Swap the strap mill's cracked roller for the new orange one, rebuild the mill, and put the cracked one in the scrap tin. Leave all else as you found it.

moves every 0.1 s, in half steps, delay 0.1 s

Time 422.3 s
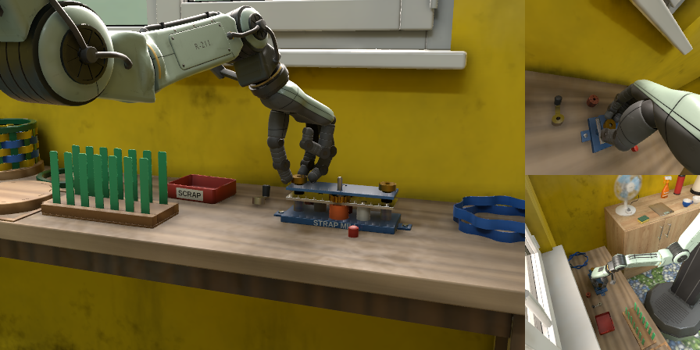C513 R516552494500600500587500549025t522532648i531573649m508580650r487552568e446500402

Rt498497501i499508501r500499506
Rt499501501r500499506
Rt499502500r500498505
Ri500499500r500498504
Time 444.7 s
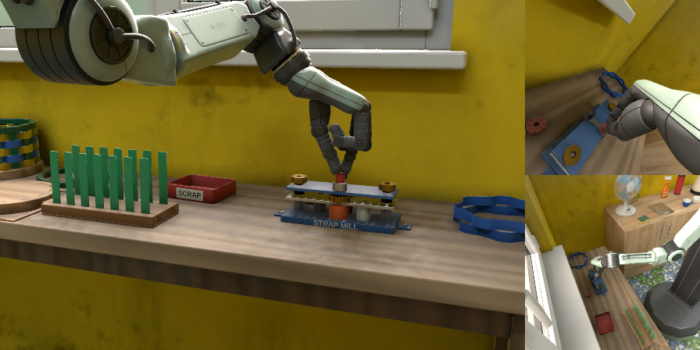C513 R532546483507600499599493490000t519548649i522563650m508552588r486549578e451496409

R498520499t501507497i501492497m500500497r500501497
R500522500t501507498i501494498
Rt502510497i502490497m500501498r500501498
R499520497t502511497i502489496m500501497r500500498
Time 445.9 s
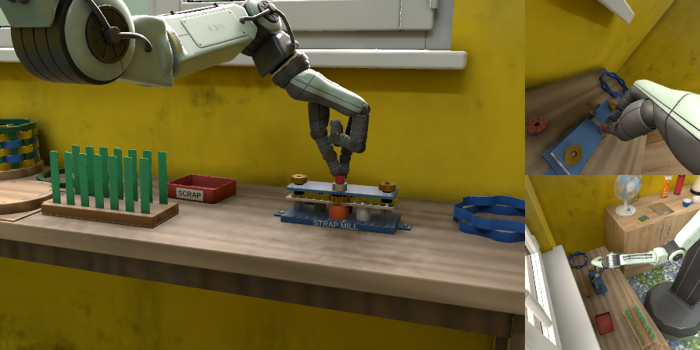C513 R532547483508600501599492490000t518548649i523561650m508554577r486551569e451496409

R498536495t502509498i501493498
R500524496t502508498i501493498
R501512498t502507498
R501504498t502505498i501495498m500500501r500500501
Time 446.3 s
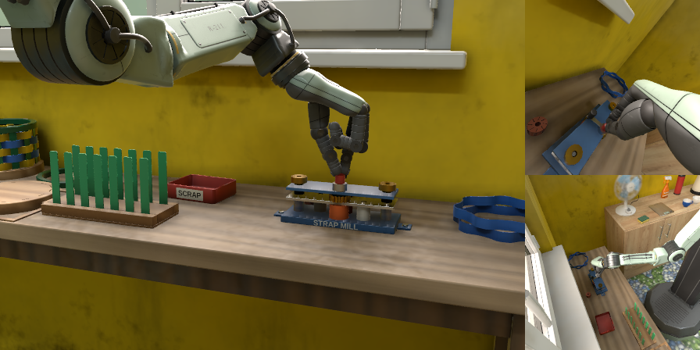C513 R532547483507600500599493490000t518549649i522563650m508553583r486549574e451496409

R501498498t502506498i501494498m500500502r500500502
R501494498t502507498
R500494500t501503499i499500500m500500502r500499502
R500496500t501503500i500501501m500500503r500499503
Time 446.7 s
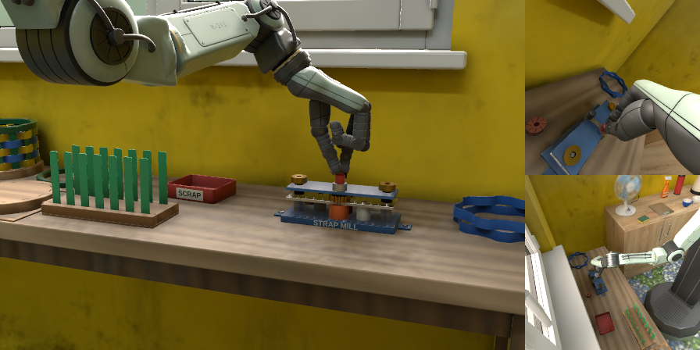C513 R532546483507600499599493490000t518547649i523561650m508553585r486549575e451496409

Rt501506498i500498499
Rt503517494i503485494m500500498r500501498
Rt503518494i503483494m500500496r500500496
Rt502514495i502486495m500500497r500500498
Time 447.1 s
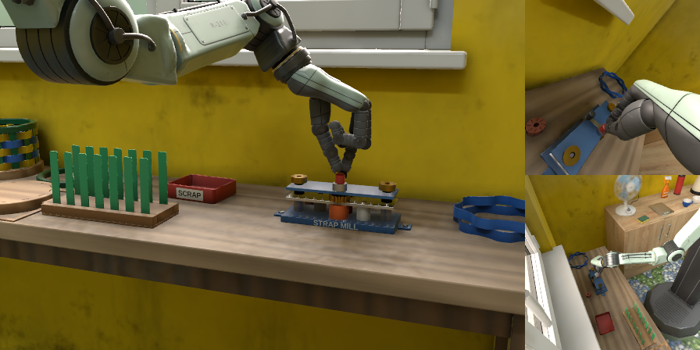C513 R532545483507600499599493490000t518550648i523563650m508553586r486549576e451496409

Rt502502498i500498498m500500502r500499502
Rt501489500i498511500m500500505r500500504
Rt501485500i498517500m500500505r500500504
Ri499514501
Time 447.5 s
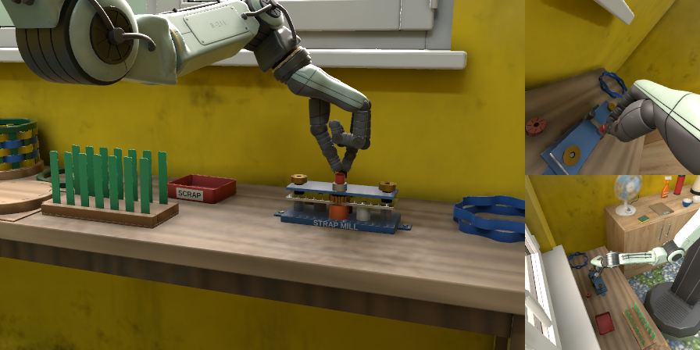C513 R532545483507600499599493490000t519544648i522568650m508553588r486548578e451496409

Ri499507500
hold
hold
R500506500
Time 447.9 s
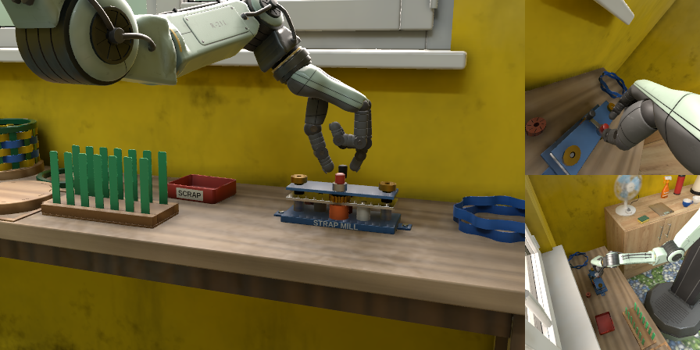C513 R532545483507600499599493490012t519534648i520578650m508553589r486548579e451496409

R499516502
R497520501
R500516500
R500510500
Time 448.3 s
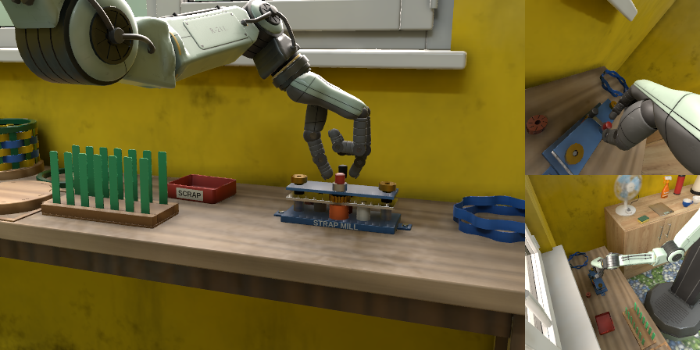C513 R532549483507600499599493490012t519534648i520578650m508553589r486548579e451496409

R500504500
R500502500
hold
hold
Rt500501500i500499500
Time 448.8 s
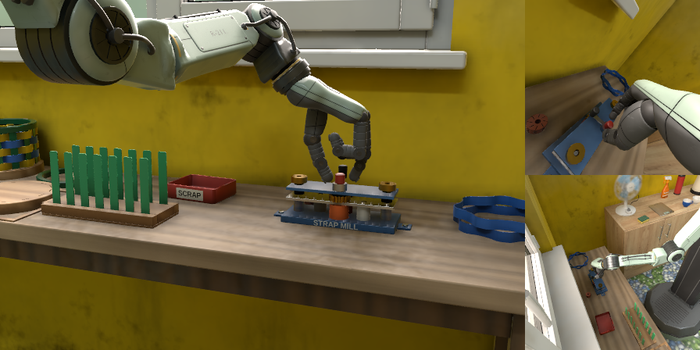C513 R532550483507600499599493490012t519534648i520578650m508553589r486548579e451496409

Rt500504500i500496500
hold
Rt500504500i500495500
Rt500503500i500495500
Rt500499500i500495500
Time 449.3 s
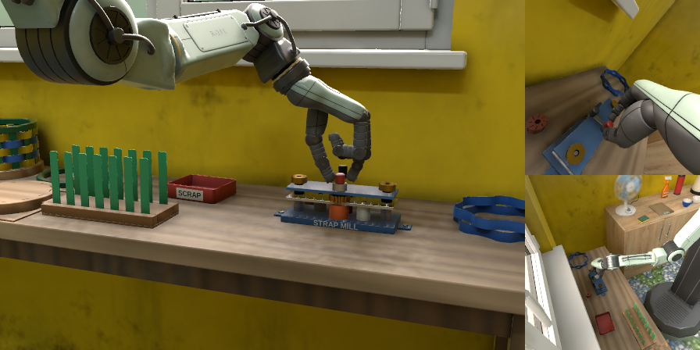C513 R532550483507600499599493490005t519538648i521573650m508553589r486548579e451496409

Rt500498500i501495500
Rt500501500i500499500
Rt501506499i501495498m500500499r500500499
Rt501509498i501491497m500499496r500500496
hold
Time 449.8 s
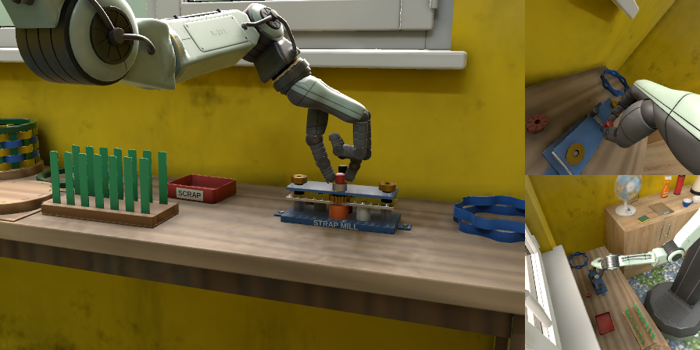C513 R532550483507600499599493490003t519539648i521570650m508553588r486549578e451496409

R500498500t501508498m500500496r500500496
R498494499m500500496r500500497
Rm500500496r500500497
Rt501508498i502491497m500500496r500501497
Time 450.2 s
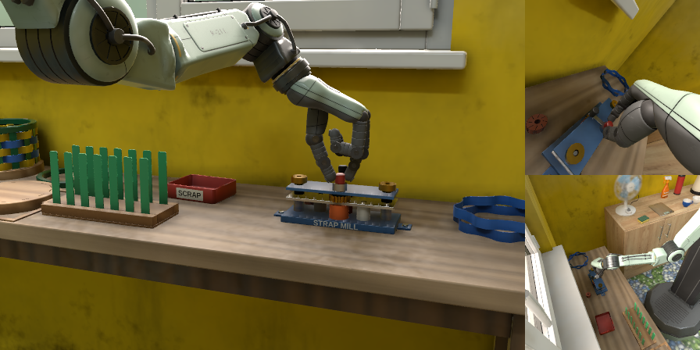C513 R532549483507600499599493490003t520539648i521570650m508552582r486549573e451496409

R500496500t501509497i502489496m500500496r500501497
Rm500500496r500501497
Rt500507498i501492497m500500498
Rt500503500i500498500m500500501r500500501
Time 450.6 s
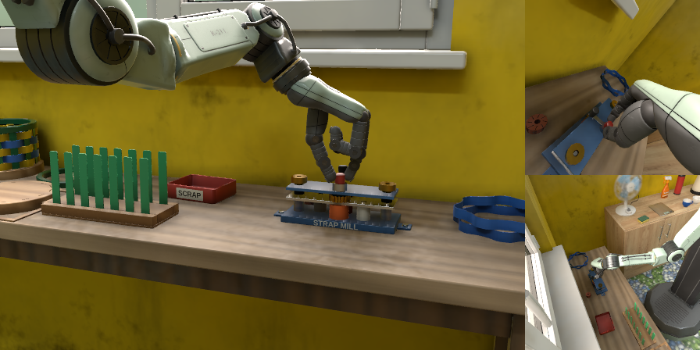C513 R532550483507600499599493490003t520539648i522569650m508552578r486550569e451496409

Rt500500501i500501500m500500502
Rt500499500i500501500m500500502
Ri500501500
Rt500499499i500501500
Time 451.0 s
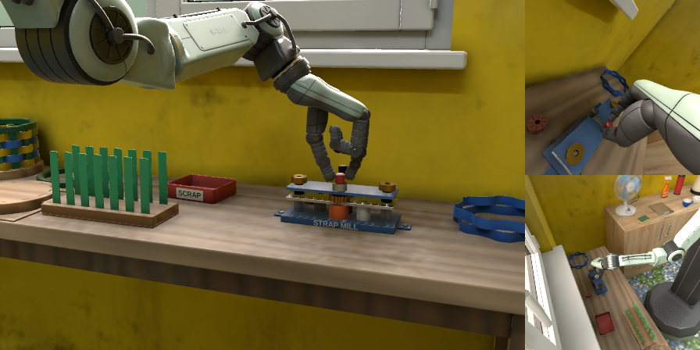C513 R532549483507600499599493490005t519537649i522572651m509552580r486550571e451496409

Rt501497500i500503500
Rt500496500i499506500m500500503r500499503
Rr500499506
Rt500499500r500499506
Rt500501500m499500503r500500505
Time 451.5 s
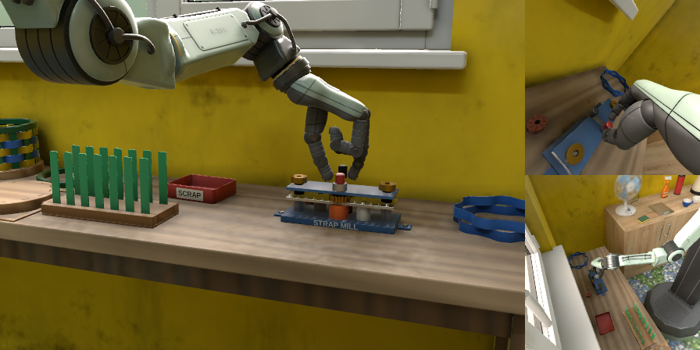C513 R532549483507600499599493490012t519534649i521577651m509552583r486549576e451496409

Rt500501500
Rm500500503
Rm500500503r500500501
hold
R500496500t500499500i500501499m500500503
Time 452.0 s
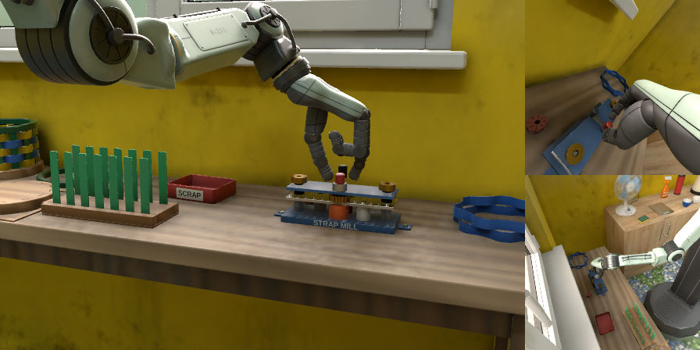C513 R532549483507600499599493490011t519535649i521578651m508552587r486549579e451496409

R500482500t500495500i499504499
R497468505t500492500i499508500
R491466534499488502500t500491500i499509500
R484472564500476504500
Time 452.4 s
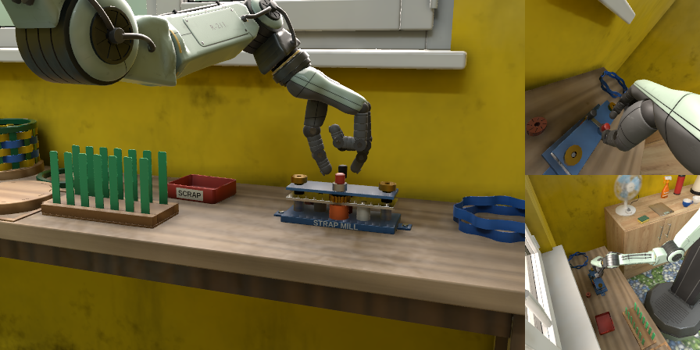C513 R532544484507600499599493491020t519529649i520584650m508552590r486549580e452495411

R480490585499470506500
R477510590499468506500
R478528588500470504500
R480542580501472503500
